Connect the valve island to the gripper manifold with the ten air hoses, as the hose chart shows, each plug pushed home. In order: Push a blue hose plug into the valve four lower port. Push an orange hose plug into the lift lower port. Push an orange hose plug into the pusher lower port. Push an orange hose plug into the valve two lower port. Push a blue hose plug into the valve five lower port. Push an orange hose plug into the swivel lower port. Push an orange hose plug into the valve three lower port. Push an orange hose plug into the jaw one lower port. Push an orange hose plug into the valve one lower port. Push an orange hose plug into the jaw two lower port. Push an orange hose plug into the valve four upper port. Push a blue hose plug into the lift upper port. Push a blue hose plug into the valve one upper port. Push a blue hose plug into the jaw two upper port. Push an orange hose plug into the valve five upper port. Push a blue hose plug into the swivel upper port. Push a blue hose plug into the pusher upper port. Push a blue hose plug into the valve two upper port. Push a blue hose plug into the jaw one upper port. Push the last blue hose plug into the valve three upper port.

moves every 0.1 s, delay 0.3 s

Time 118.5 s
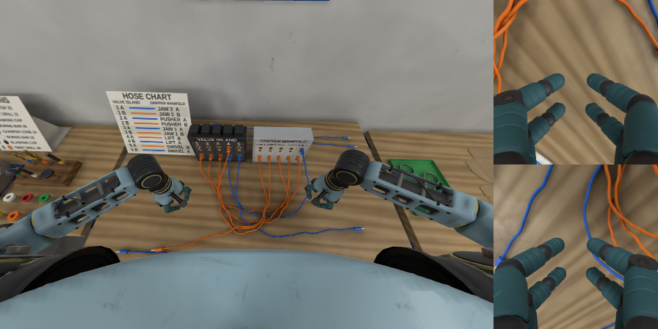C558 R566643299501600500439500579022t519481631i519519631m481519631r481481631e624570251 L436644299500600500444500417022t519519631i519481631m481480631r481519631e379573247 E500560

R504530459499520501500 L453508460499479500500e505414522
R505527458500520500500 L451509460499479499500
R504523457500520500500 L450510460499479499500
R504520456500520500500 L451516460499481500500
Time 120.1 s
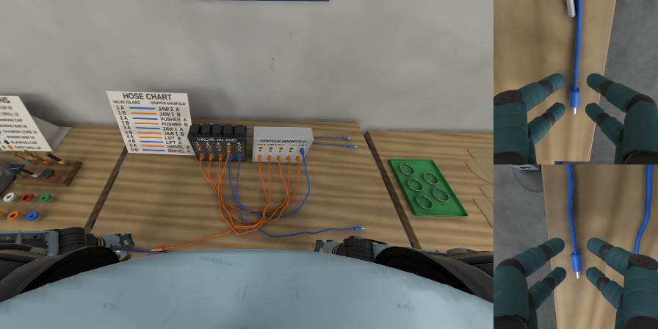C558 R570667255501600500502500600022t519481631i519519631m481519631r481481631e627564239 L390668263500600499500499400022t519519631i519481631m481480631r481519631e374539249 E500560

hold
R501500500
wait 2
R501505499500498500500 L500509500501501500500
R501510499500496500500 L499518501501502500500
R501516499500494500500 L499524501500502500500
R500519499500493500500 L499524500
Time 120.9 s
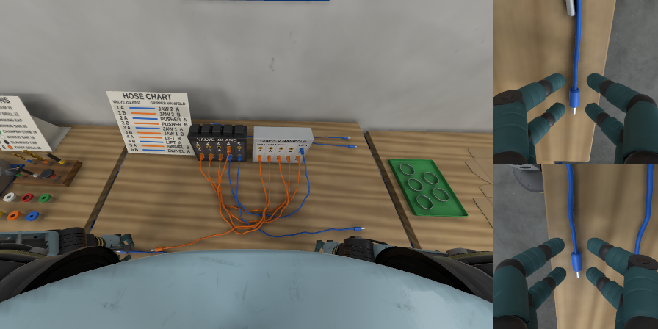C558 R570668255501600500501500600022t519481631i519519631m481519631r481481631e627565239 L390668263499600499500499400022t519519631i519481631m481480631r481519631e374540249 E500560

R501520499 L500516500500501500500
R501517499500497500500
R501511499 L501503500
R500506499
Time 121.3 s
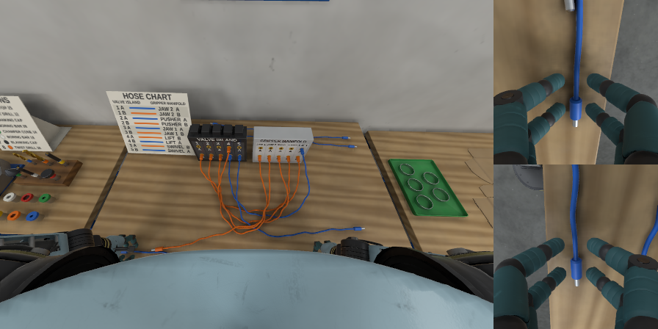C558 R570673255501600500495500600022t519481631i519519631m481519631r481481631e626568238 L390675263500600499498499400022t519519631i519481631m481480631r481519631e374546247 E500560

hold
hold
Ri500499500 Lt499501501i500500501
Rt499499500r500499500
Rt500505500i500495500m500495500r500505500 Lt500496500i500504500m500504500r500496500
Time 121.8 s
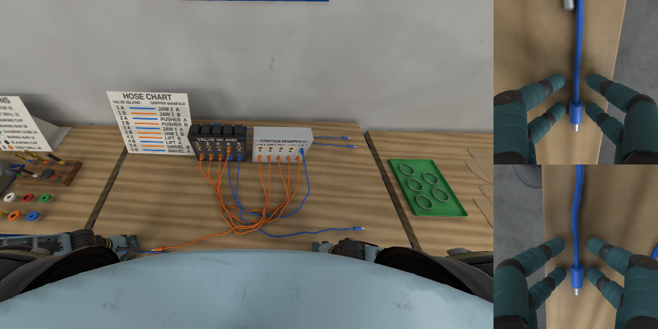C558 R570676255501600500493500600022t519481631i519520631m481519631r481481631e625571238 L389676263500600500497500400022t519519631i519481631m481481631r481519631e374548247 E500560

Lt500495500i500504500
Li500505500m500504500r500496500
Rt500505500i500495500m500495500r500506500 Lt500495500m500504500r500496500
Rt500505500i500495500m500495500 L500502500t500495500i500505500m500504500r500496500
Ri500495500m500495500r500506500 Lt500495500i500505500m500504500r500496500
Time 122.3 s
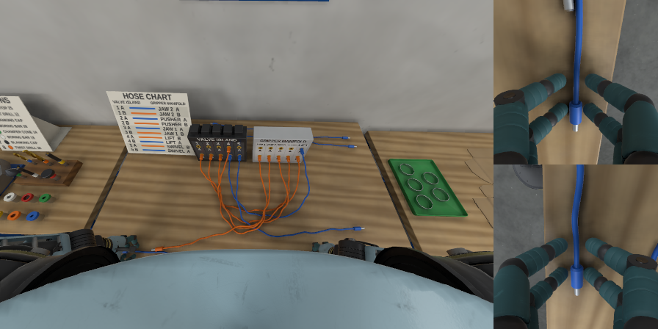C558 R570676255500600500493500600016t519485631i519517631m481515631r481484631e625571238 L389676263500600500497500400016t518516631i519483631m481484631r481516631e374548247 E500560

Ri500495500m500501500r500501500 Li500505500m500499500r500501500
Rt500505498i500493497m500491496r500510496 Lt500496499i500506498m500507498r500493498
Rt500513494i500482491m500479490r500522490 Lt500487494i500518491m500521491r500479491
Rt500513493i500481490m500477489r500524489 Lt500481489i500528483m500531482r500469482
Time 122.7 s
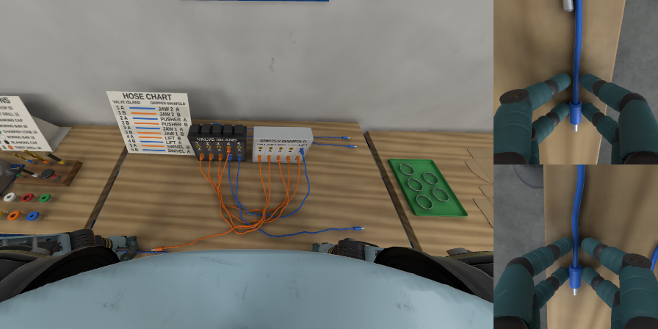C558 R570676255501600500493500600006t519490631i519512631m481514632r481485632e625571238 L389676263500600500497500400007t518511631i519488631m481486631r481514631e374548247 E500560

R500497503t500512494i500482491m500479490r500522490 L501497502t500485492i500522488m500526487r500475487
R499489506500499501500t500513494i500481491m500478490 L502488506500501500500
R497480515500497501500i500480490m500477489r500523489 L506479516500504500500t500484492i500523487r500474486
R493476529500494500500 L512474531500507500500m500526486
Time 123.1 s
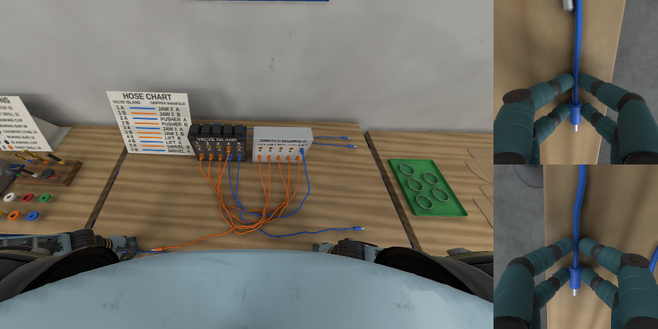C558 R570676255501600500493500600003t519491630i519510630m481512631r481487631e625571238 L389676263499600500497499400003t518510630i519491630m481487631r481512631e374548247 E500560

R490475542500491500500 L518474544500510500500
R487475551500489500500i500481490m500478489 L521474551500512500500
R486474554500488500500r500522490 L522474554500513500500
R486474555500488500500i500482491 L522474555500513500500
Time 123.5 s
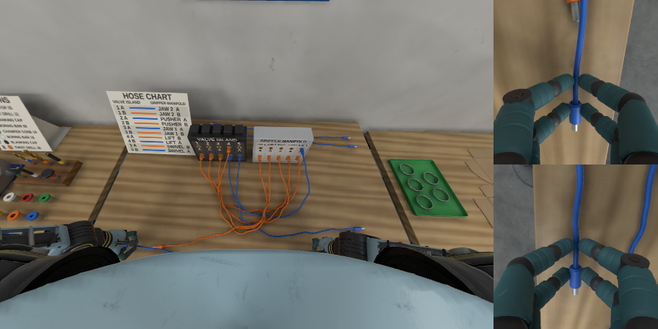C558 R569670261501600500489500599003t519491630i519510630m481512631r481487631e626569239 L392670269499600500492500400003t518510630i519490630m481487631r481512631e374544248 E500560

R486474555500488500500 L522473556500514500500
R485475554501487500500t500512494m500479490 L523474555500515500500
R483475553501486500500r500521490 L526474553500516500500
R480475551501484500500i500483491e482523530 L529475550501518500500
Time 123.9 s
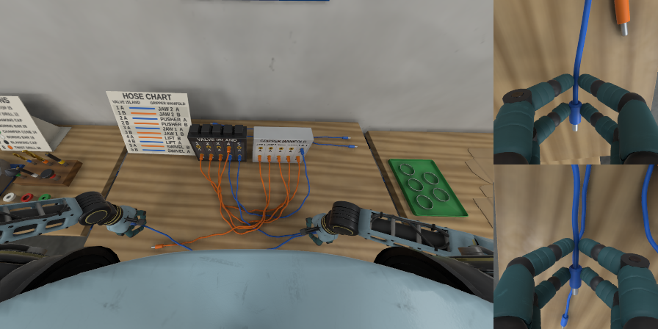C558 R565662279501600500476501597003t519491630i519510630m481512631r481487631e624572243 L399661287499600499478499402003t518509630i519491630m481487631r481512631e374545249 E500560

R478476549500482500500 L531477546501520500500
R475478545500479500500 L534479542501522500500
R473480540500478500500 L536482535500524500500
R471483534501477500500 L536484529500524500500
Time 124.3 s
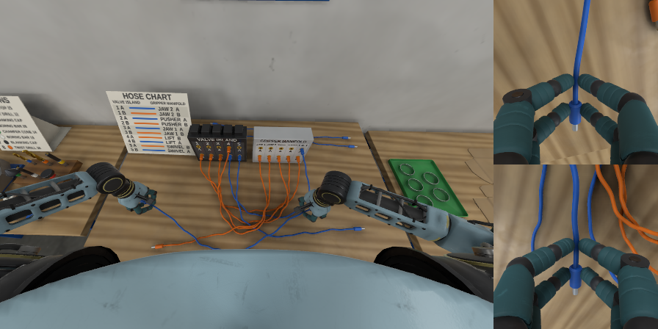C558 R558652299501600500458500591003t519491630i519511630m481512631r481487631e618582254 L409652306499600500457499410003t519509630i519491630m481487631r481512631e375561248 E500560

R471486527501477500500i500482491 L536487523501524500500
R471488522501477500500 L536489518501524500500
R472490518501477500500 L536491515501525500500
R472490517501477500500 L536491514501525500500
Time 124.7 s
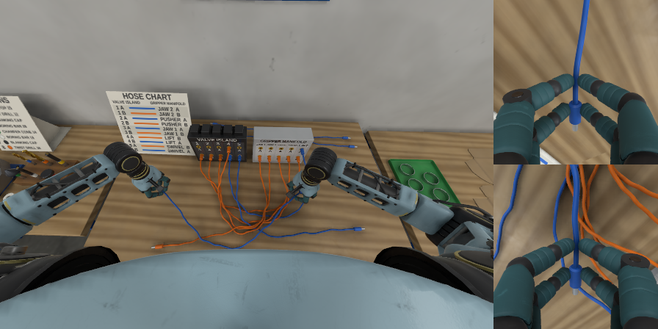C558 R549647311501600500436501577003t519492630i519511630m481512631r481487631e610588265 L421647317499600500434499425003t519509630i519491630m481487631r481512631e381576254 E500560

R472491516501477500500 L535491514501525500500
R472491517501477500500 L535491514501524500500
R473491517501477500500 L534492514501524500500
R473491518501476500500 L534492515500524500500
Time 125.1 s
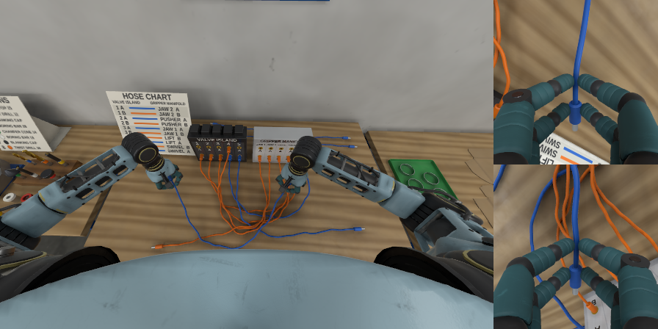C558 R540644317501600501418501557003t519492630i519511630m481512631r481487631e602590273 L432644322499600501416500446003t519509630i519491630m481487631r481512631e387583261 E500560

R477495521501476500500 L530495519500524500500
R482500527500477500500 L524500525500524500500
R490507535500478501500 L517506533501524500500
R497513543500479501500 L509512541501523500500
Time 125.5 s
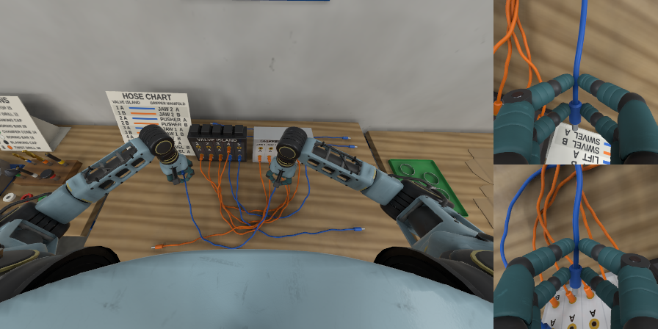C558 R531641324501600501406501533003t519492630i519510630m481512631r481487631e595590281 L443641327499600501404499471003t519509630i519491630m481487631r481512631e394587269 E500560

R501514544501482501500 L503514544501519500500
R502511540 L501511541501513500500
R502506529501494500500 L500506530501507500500
R502502516 L500502517
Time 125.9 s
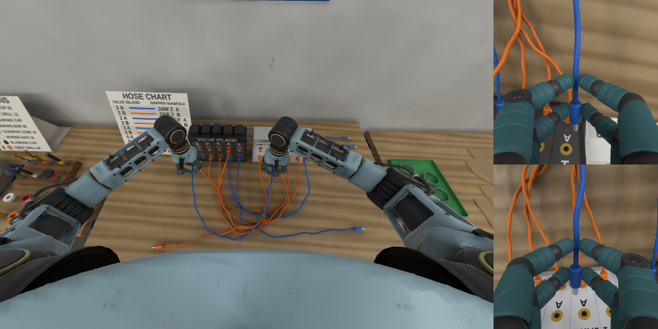C559 R529645337500600501400500510003t519492630i519510630m481512631r481487631e588588287 L447645340499600501400500497003t519509630i519491630m481487631r481512631e401589278 E500560

hold
hold
hold
R501500499501500500500
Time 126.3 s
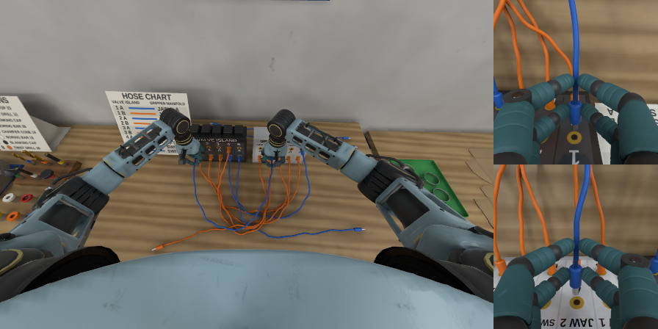C559 R529646344501600501400501504003t519492630i519510630m481512631r481487631e584587290 L447647347500600501400500504003t519509630i519491630m481487631r481512631e406588282 E500560

hold
hold
R500499499
hold
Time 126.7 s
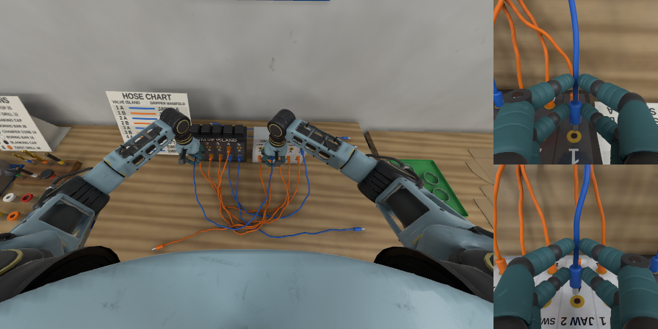C559 R529646344501600502400500504003t519492630i519510630m481512631r481487631e584587290 L447647348500600502400500503003t519509630i519491630m481487631r481512631e406588282 E500560

R500499504500499500500 L501499503
R500500508500498500500 L501499507
R500500510 L501500509
R501500509 L500500509
R501499507 L500499507
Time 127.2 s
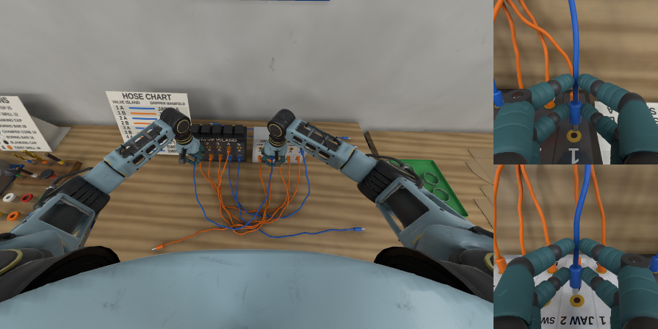C559 R529646345501600502400501504003t519492630i519510630m481512631r481487631e584587290 L447646349500600502400500503003t519509630i519491630m481487631r481512631e406588283 E500560

R501499506 L501498506
R501499505 L501499505
R501499505 L500499505
L500499504
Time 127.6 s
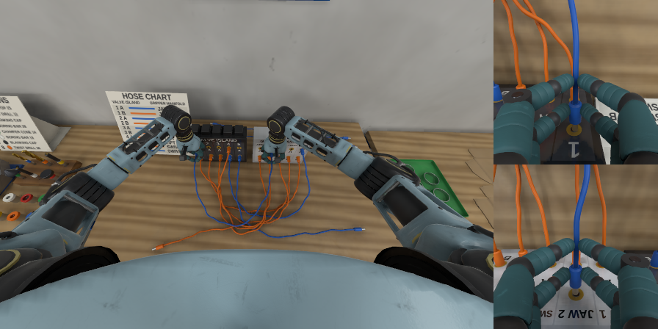C559 R529647348501600502400501502003t519492630i519510630m481512631r481487631e582586292 L448647351500600502400500503003t519509630i519491630m481487631r481512631e408588284 E500560

hold
hold
hold
R501500504 L500500504500498500500
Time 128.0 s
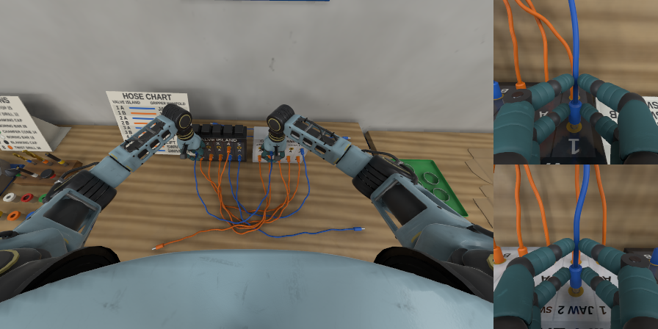C558 R529646350501600502400500502003t519492630i519510630m481512631r481487631e581586293 L448647353500600502400500503003t519509630i519491630m481487631r481512631e409588286 E500560

R501500507500501500500 L501500507500497500500
R501499512 L501499512
R501499515 L500499515
R501499515501501500500 L500499516
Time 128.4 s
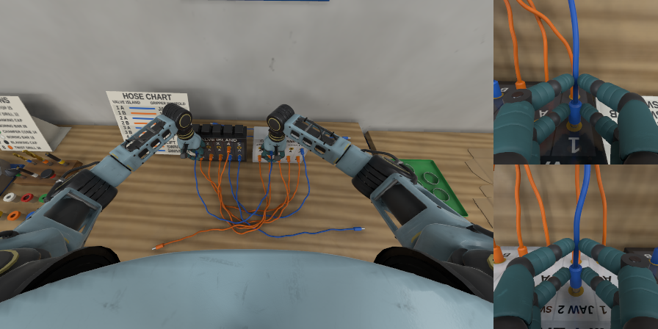C558 R529646351501600502400501502003t519491630i519510630m481512631r481487631e581586293 L448647354500600502400500503003t519509630i519491630m481487631r481512631e410588287 E500560

R501500515 L500500515
R501501513
R501501510
R501501504 L500500505
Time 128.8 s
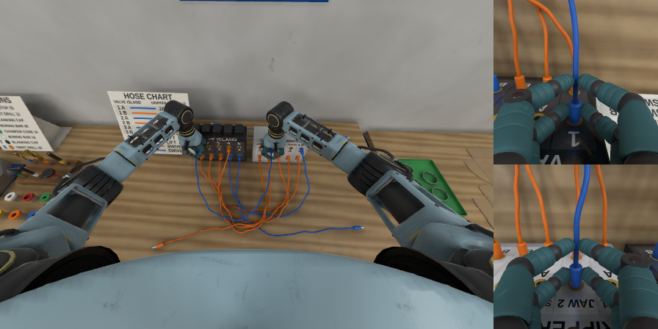C558 R529646355501600501400500503003t519491630i519510630m481512631r481488631e578585297 L448647358500600501400500501003t519509630i519491630m481487631r481512631e413587291 E500560

R501501498 L499500499
R501501497 L499500498
hold
hold
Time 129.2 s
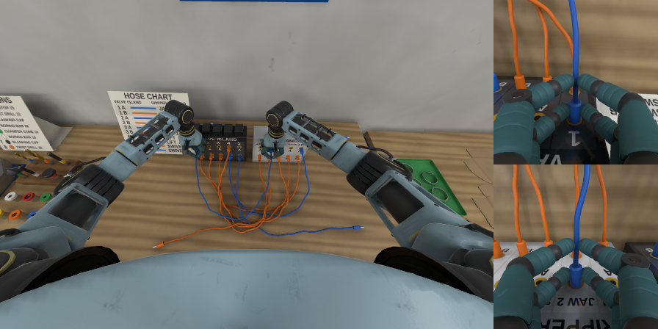C558 R529646355501600502400500503003t519491630i519510630m481512631r481488631e578585297 L448647358500600501400500501003t519509630i519491630m481487631r481512631e413587292 E500560

hold
hold
Rt500510495i500485493m500481491r500518491 Lt500487493i500520489m500523488r500478488
Rt500502498i500494497m500491496r500509496 Lt500496497i500509495m500512494r500489494
Rt500493500i500505500m500502499r500497499 Lt500506500i500495500m500499499r500502499
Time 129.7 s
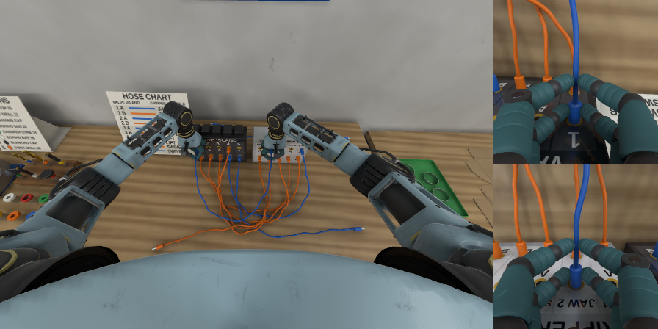C558 R529646353500600502400500503003t519491630i519510630m481512631r481488631e580585294 L448647356500600502400500501003t519509630i519491630m481487631r481511631e411588288 E500560

Rt500490501i500509501m500506500r500493500 L500499499t500509501i500490501m500494500r500508500
Rt500490502i500510502m500506500r500493501 Lt500510502i500489502r500508501
Rt500495501i500506501m500505500r500495501 Lt500506501i500493501m500495500
Rm500502500r500498500 Lm500498501r500502501
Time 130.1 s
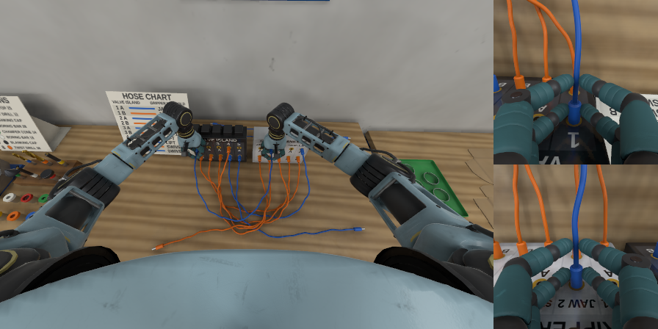C559 R530646352501600502400501503008t519488630i519512630m481515631r481486631e580585294 L448647356500600502400500501007t519512630i519489629m481485631r481513630e411588287 E500560

Lt500499500
R500499498 Lt500499500m500501500
hold
R500496497 L500495497
R500490495 L500487494i500501500
